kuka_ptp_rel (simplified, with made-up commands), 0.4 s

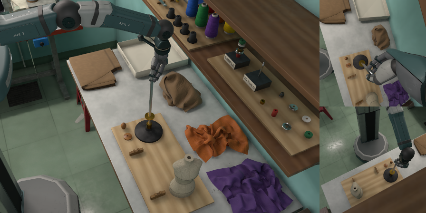R joints -1 71 41 68 -42, 702 0 376, -44 -41 -80, 59 54 -60, 10, tips 14 33 124, 25 61 126, 6 54 125. Torso joints 968. Camera 411 -994 1317, 22 65 -73, 97 -25 7

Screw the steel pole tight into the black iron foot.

PTP_REL {A1 2.68, A2 -1.57, A3 3.19, A4 -1.55, A5 47.10}
GRIP(0.2)
SET_thumb({thumb_x 1.3, thumb_y -0.2, thumb_z -0.4})
